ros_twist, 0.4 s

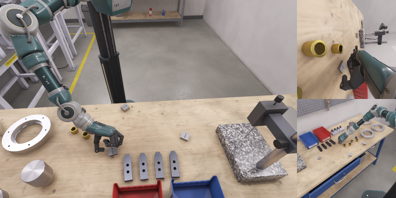R 532 -490 922, 52 -32 -79, 52 85 -1, 28, tips 16 17 107, 16 76 107, 6 43 74, -10 40 66, -21 39 59. Camera 834 -597 1506, -46 52 -72, 75 66 -1

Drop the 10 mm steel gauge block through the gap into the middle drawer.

twist: {linear: {x: 0.000, y: 0.010, z: 0.001}, angular: {x: 0.00, y: 0.00, z: 0.00}}
gripper: {position: 0.028}
thumb: {thumb_x: 0.000, thumb_y: 0.000, thumb_z: 0.000}
index: {index_x: 0.000, index_y: 0.000, index_z: 0.000}
middle: {middle_x: 0.000, middle_y: 0.000, middle_z: 0.000}
ring: {ring_x: 0.000, ring_y: 0.000, ring_z: 0.000}
little: {little_x: 0.000, little_y: 0.000, little_z: 0.000}
